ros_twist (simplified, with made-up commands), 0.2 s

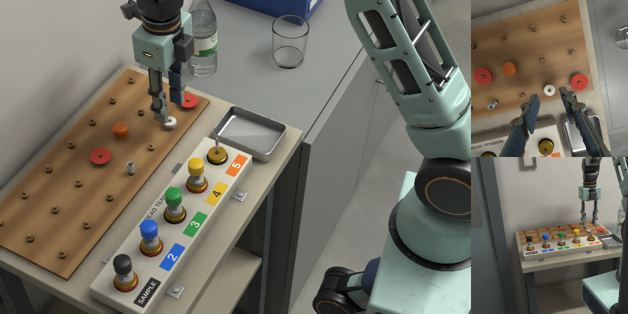R 537 -112 72, 1 -1 -100, -13 -99 0, 42. Camera 115 690 961, 22 -62 -76, -94 -35 1

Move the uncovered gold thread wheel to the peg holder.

twist: {linear: {x: -0.097, y: 0.048, z: 0.168}, angular: {x: 0.00, y: 0.00, z: 0.00}}
gripper: {position: 0.044}
